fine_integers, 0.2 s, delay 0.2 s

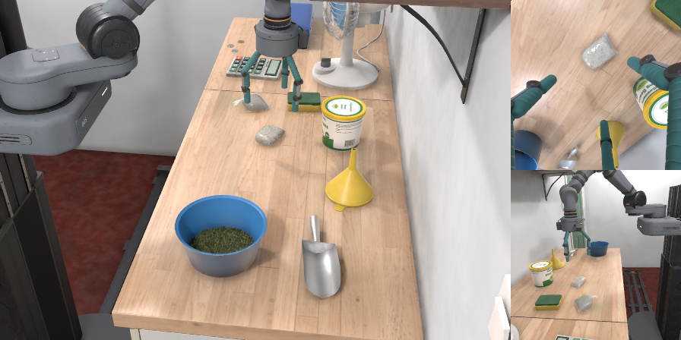R 520 311 139, 0 0 -100, 24 97 0, 128. Camera 622 -1027 881, -9 81 -58, 99 11 0
51988,31142,13856,3772,31176,-64,12800

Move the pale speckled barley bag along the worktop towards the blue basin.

50806,35155,8102,5417,30905,-42,12800
